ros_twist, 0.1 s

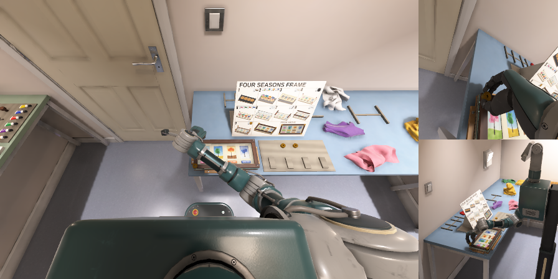R 464 73 835, 1 1 -100, 94 -34 0, 17, tips 16 32 124, 24 63 125, 6 65 126, -10 43 56, -22 42 51. Base. Head 0 62. Camera 118 -1 1496, 47 0 -88, 0 -100 0

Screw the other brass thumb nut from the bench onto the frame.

twist: {linear: {x: 0.000, y: 0.000, z: 0.000}, angular: {x: 0.00, y: 0.00, z: 0.00}}
gripper: {position: 0.002}
thumb: {thumb_x: -0.002, thumb_y: -0.013, thumb_z: 0.001}
index: {index_x: 0.002, index_y: 0.011, index_z: 0.000}
middle: {middle_x: 0.000, middle_y: 0.011, middle_z: 0.001}
ring: {ring_x: 0.001, ring_y: -0.006, ring_z: 0.011}
little: {little_x: 0.003, little_y: -0.005, little_z: 0.010}
cmd_vel: {linear: {x: 0.000, y: 0.000}, angular: {z: 0.00}}
head: {pan: 0.00, tilt: 0.00}
